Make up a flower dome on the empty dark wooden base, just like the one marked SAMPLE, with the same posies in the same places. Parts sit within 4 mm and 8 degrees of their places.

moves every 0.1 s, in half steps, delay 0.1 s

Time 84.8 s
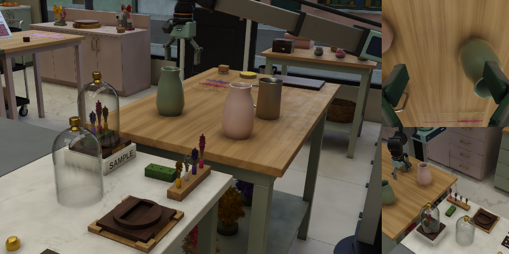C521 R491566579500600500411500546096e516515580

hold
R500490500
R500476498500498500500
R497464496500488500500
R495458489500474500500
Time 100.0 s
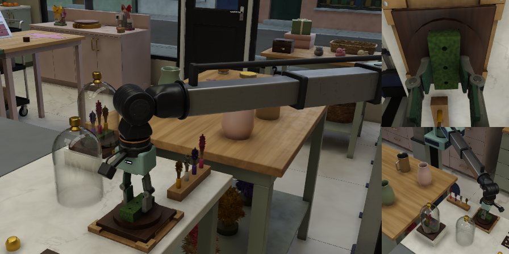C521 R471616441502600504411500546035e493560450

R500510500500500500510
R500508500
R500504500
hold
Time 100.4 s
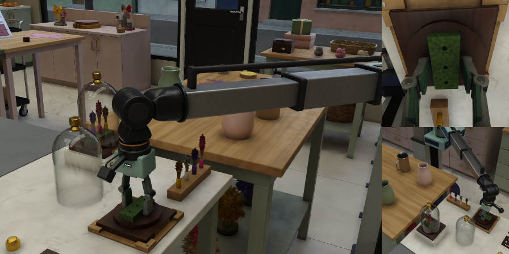C521 R471618441502600504411500546045e492561450

hold
hold
R500484500
R504468501500502500497
R520456501496512501500
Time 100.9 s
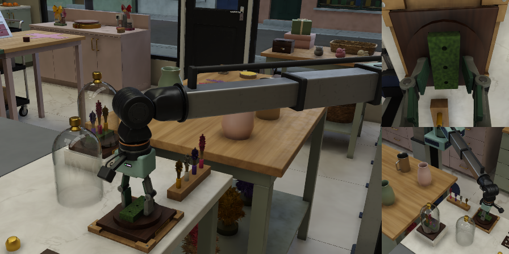C521 R471617441502600504411500546046e492561450

R540458499493526505495
R557472499491536507500
R564486500489540509497
R564496506489542509500
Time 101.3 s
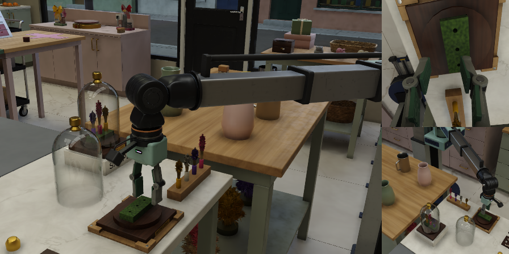C521 R478610441499600500419500559039e499555452

R560498516491544511500
R555496527492544513500
R550496537492544513496
R545496544494544513500
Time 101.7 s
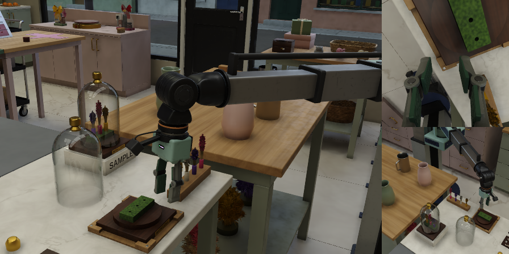C521 R488610444492600495437498578035e513554457

R542496550494544513500
R542496554496542516500
R541496558496542516496
R539496557498542516500
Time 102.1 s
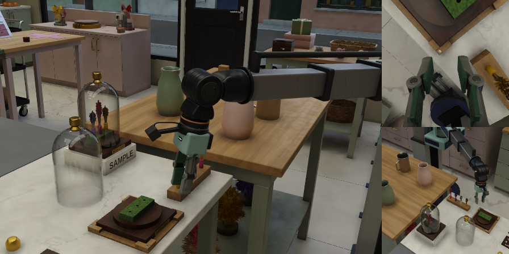C521 R495609451483598495457497590034e527554465

R539496557498544514500
R539496555498544514500
R539496555496544516495
R539494555496542516500
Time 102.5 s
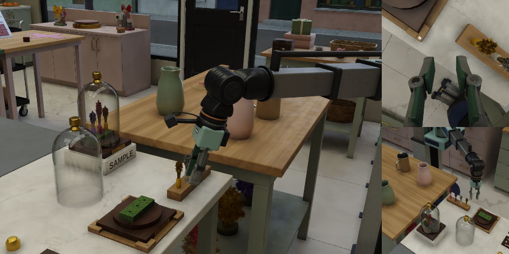C521 R503608462472596500485496599027e539555472

R541496558496542516500
R541496558498542516500
R539496557498544516497
R533496559498544514500
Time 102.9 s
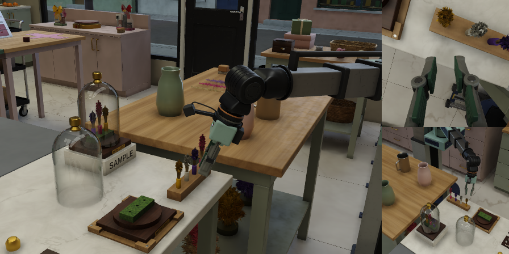C521 R509608471465594505508498600025e551556479

R524496562500544514500
R512500564502542512500
R500504563504538513500
R492510547503526508500
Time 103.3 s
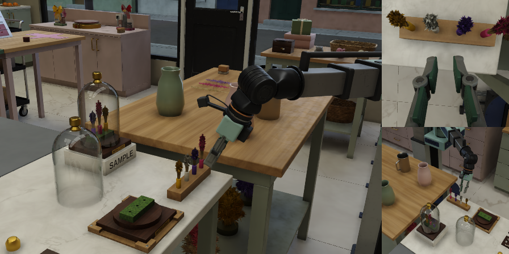C521 R514607482459590516537500593022e559557484

R488516531501514504500
hold
hold
R498502500
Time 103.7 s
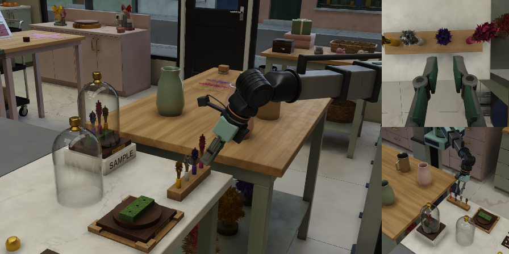C521 R512609488458589521545500589022e559559486

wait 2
R491512505
R483526508
R472540513
R468544514
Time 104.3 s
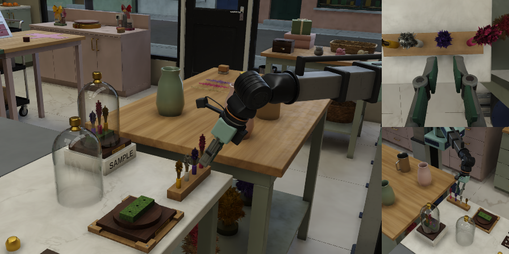C521 R511611488459589521545500589022e557561487

R472538515
R478530511
R487516506
hold
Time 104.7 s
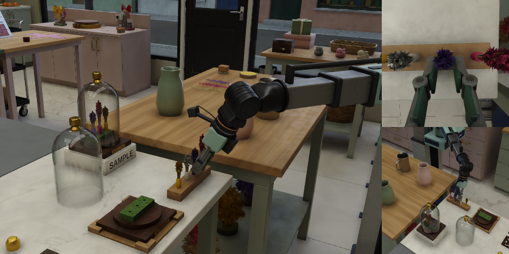C521 R506618491459589521545500589022e553567489

hold
R500500500500500500485
hold
hold
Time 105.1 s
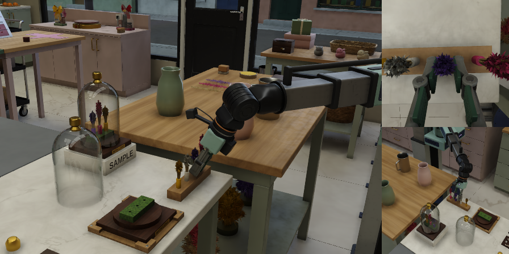C521 R505619491459589521545500589022e552568489

hold
hold
hold
R500484500
R502464498
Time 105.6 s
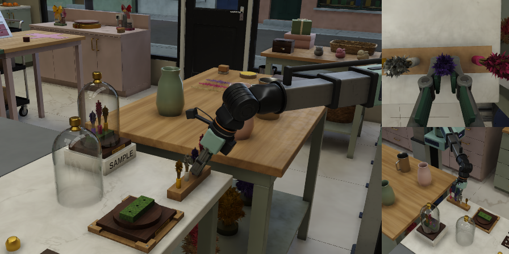C521 R505619491459589521545500589011e552568489

R502438496
R507418489
R516402470
R526392451
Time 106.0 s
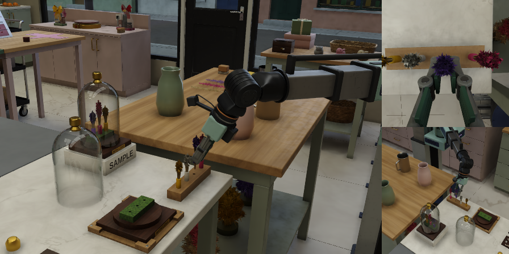C521 R506608490459589521545500589011e552560488

R525394429
R515404413
R491434396
R469462383
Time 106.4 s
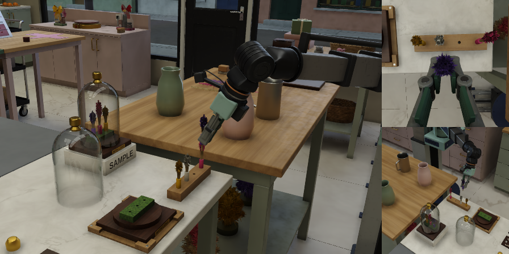C521 R510590478458589521545500589011e555545479

R449490377
R441506376
R437514375
R435516377
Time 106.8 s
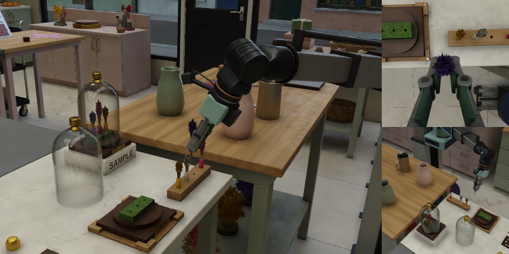C521 R501588457459589521545499589011e547541460

R430522382
R425532394500500500500
R414548418
R404562447
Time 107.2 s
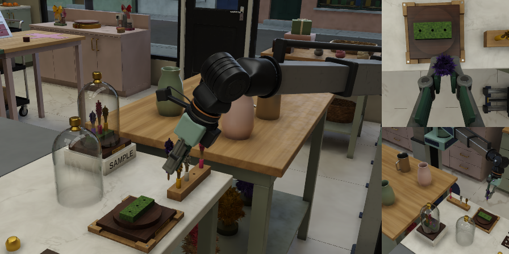C521 R489592437459589521545499589011e534544441

R408570478
R422564496
R447548505
R467532508
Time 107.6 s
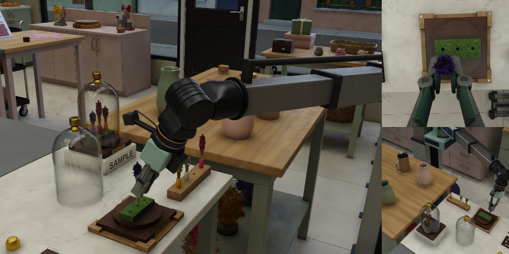C521 R473604432459589522545499589011e519553434

R483516506
hold
hold
hold
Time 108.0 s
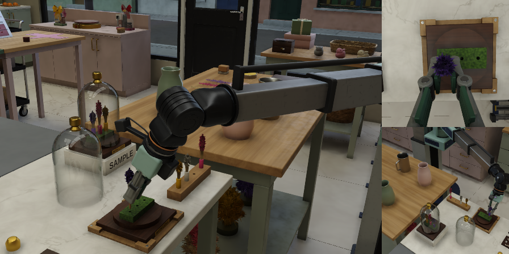C521 R470606433459589521545500589011e515557435

R500502500
R500504500
R500508500
R500512500
R498514500
R498514500
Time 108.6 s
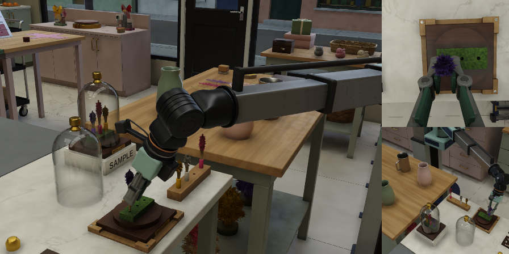C521 R470607433459589521545500589011e515558435

R500512500
R500512500
R500512500
R500512500
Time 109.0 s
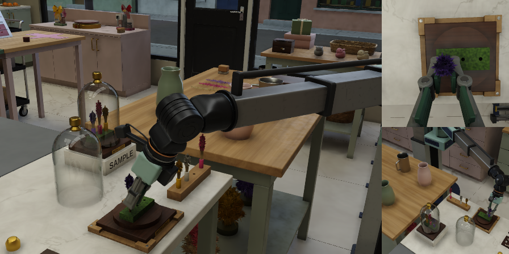C521 R470610433459589521545500589011e515560435

R500512500
R500512500
R500512500500500500510
R500508500500500500509
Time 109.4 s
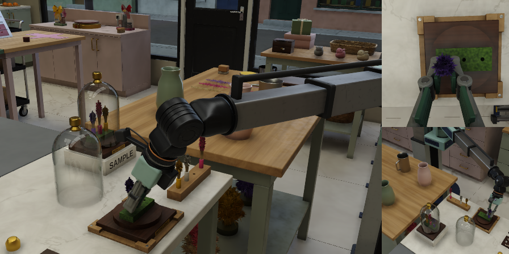C521 R470612433459589521545500589011e515562435

hold
hold
hold
hold
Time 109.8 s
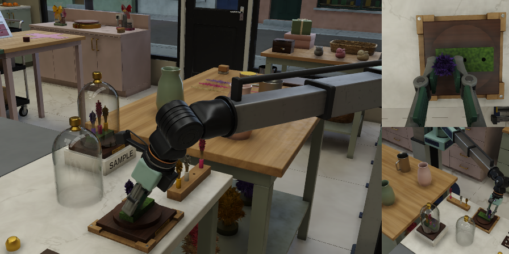C521 R470613433459589521545500589020e515563435

R509488495
R521474493
R543458491
R564452500
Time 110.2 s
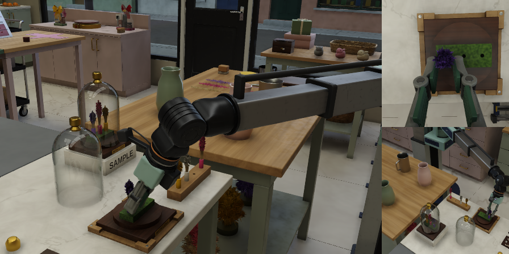C521 R472611432459589521545500589020e516561434

R586462525
R596482555
R588498586
R575502604
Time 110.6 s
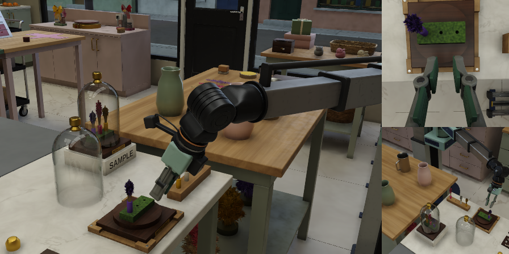C521 R487605438459589521545500589020e529556438

R564502615
R561502619
R561504621
R561504619
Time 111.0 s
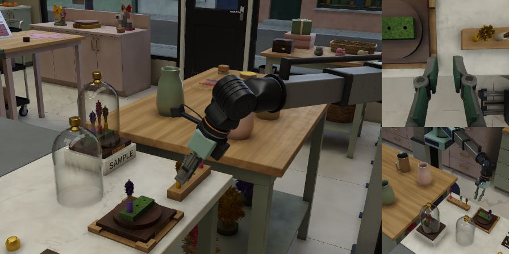C521 R498605457458589521545500589020e542556456

R561504619
R562502617
R560502617
R558504614
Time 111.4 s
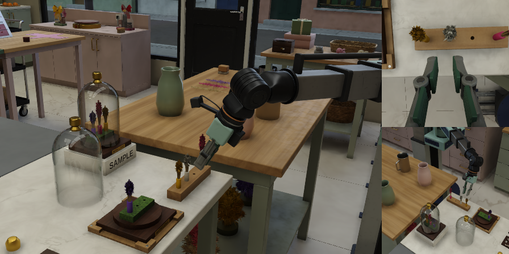C521 R508606475459589521545500589020e554557475

R547506603
R535510585
R517514557
R502518533
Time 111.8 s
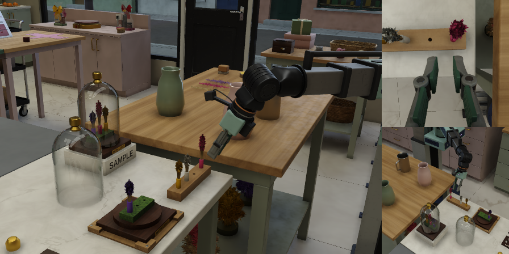C521 R517607495458589521545500589020e563558491

R496514514
hold
hold
hold
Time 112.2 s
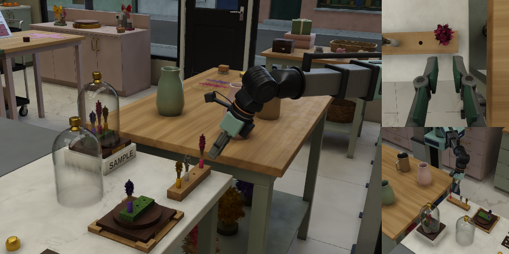C521 R517609498459589521545500589020e564560495

R490514503
R481526508
R472540513
R468544516
R472538513
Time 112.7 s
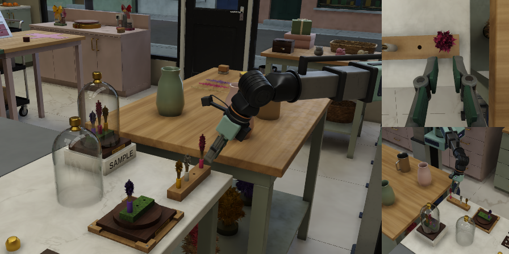C521 R514613499459589521545500589020e561563496

R479530509
R489516505
hold
hold
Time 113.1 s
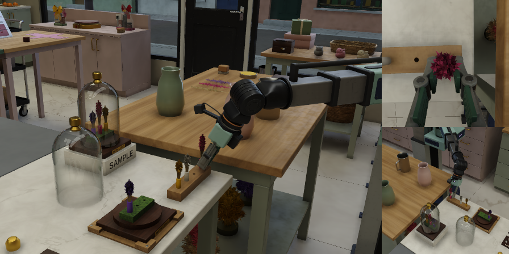C521 R511618501459589521545500589020e557567497

R500500502500500502487
hold
hold
R500500500
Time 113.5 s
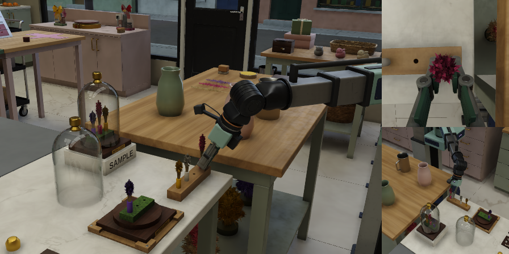C521 R510619501458588521545500589012e558568498

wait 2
R500484500
R500466498
R505442493500498500500
R510430481500492500500
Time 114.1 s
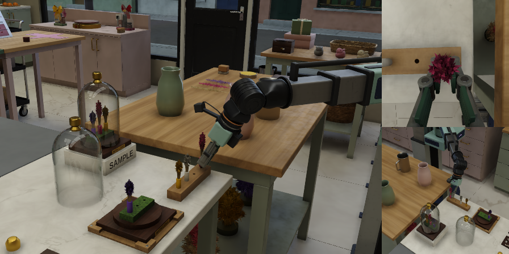C521 R510617501458588521545500589011e558566498

R522428450500480500500
R528438421500468500500
R511454397500460500500
R480466389500456500500
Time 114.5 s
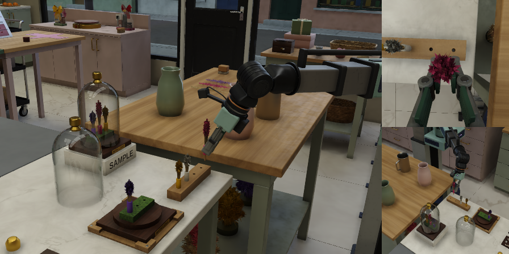C521 R513605494456588517536500593011e561556494

R448478386500454500500
R428484388500456500500
R421488389500456500500
R419488391498456500500
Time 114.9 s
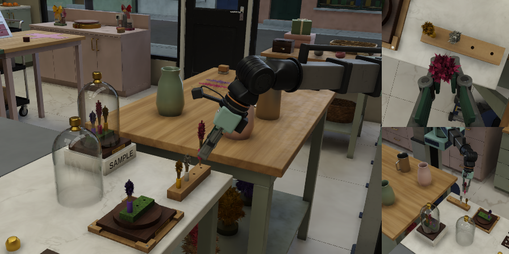C521 R507600474453588505510499599011e556552482

R419488389498456500500
R419490393498456500500
R412504402500456502500
R408520418500458502500
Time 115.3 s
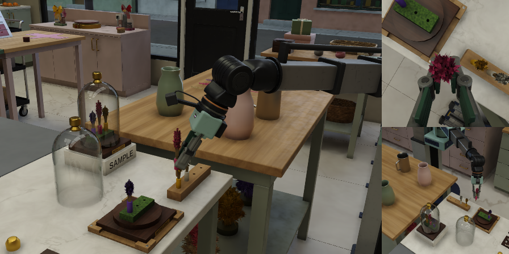C521 R493598456454589493484500599011e541550471

R413536438498466500500
R427542458498476500500
R449540475
R468530486
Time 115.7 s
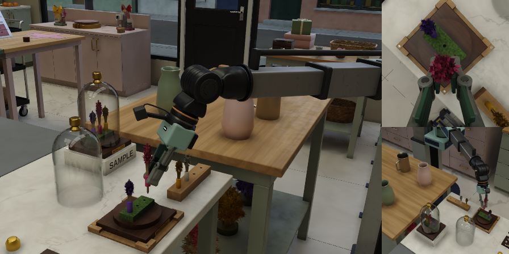C521 R478603444457589483463500593011e525554464

R485514492500498500500
R494506497
hold
hold
